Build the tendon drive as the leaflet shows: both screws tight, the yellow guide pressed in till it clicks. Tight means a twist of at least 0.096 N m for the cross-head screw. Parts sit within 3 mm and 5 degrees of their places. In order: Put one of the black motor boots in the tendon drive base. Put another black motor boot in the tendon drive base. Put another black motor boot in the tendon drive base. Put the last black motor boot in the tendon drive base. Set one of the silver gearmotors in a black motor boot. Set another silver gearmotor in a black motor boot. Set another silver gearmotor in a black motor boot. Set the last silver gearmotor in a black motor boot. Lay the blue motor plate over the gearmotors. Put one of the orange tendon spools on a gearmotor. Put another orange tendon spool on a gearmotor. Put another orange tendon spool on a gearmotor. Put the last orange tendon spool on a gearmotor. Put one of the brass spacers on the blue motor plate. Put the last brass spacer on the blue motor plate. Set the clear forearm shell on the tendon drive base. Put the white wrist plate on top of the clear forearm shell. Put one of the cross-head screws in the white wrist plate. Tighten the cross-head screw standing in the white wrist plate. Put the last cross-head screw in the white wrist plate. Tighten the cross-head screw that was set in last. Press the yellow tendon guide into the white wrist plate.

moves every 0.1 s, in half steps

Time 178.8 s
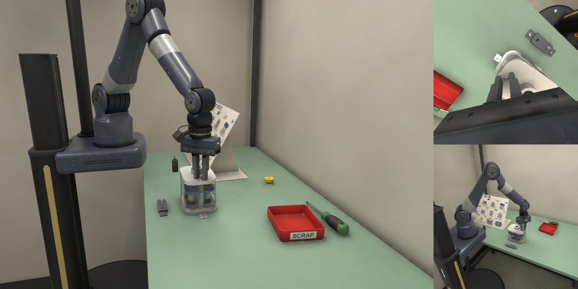C516 R489590466499600500405499532017e448466499

R498498501500390500500
R498498501500390500500
R500498500500388500500
R500500500500390500500
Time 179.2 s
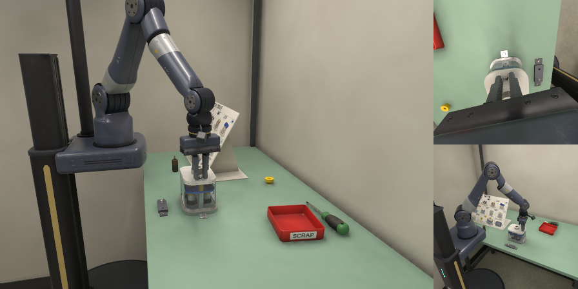C516 R489590466499600500412499452017e448465499

R499500502500390500500
R499498502500390500500
R500498500500390500500
R500498500500390500500
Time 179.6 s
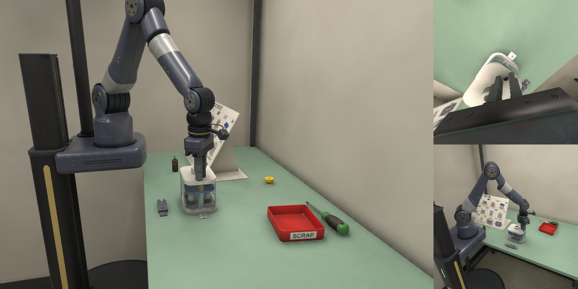C516 R489590466500600500476500403017e448465499

R498498501500390500500
R498498501500390500500
R498500501500388500500
R500500500500390500500
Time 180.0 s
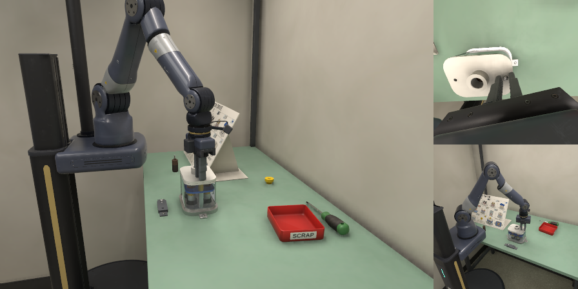C516 R489590466500600501555501417017e448465499

R500498500500390500500
R498498501500390500500
R499498502500390500500
R499498502500390500500
